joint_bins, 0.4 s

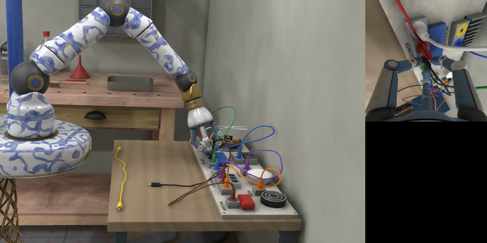R joints -42 46 -20 94 -15 26 68, 607 189 60, 40 -18 -90, 81 -39 44, 24, tips 0 -18 144, 17 11 145, -18 12 146. Torso joints 529. Base. Camera 665 -1264 562, -10 96 -27, 99 13 6

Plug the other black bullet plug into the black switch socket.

109 97 122 143 125 147 133 74 128 125 129 129 129 128 127 128 128 128 128 128 128
